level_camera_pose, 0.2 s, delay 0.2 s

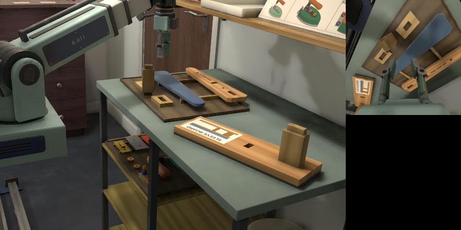R -17 348 1437, 1 100 0, 36 0 93, 38. Base. Camera 506, 2 38 93, 100 -5 0
R496587609501600500536500593038 B500500500

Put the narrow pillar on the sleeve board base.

R487587604500600500503500600038
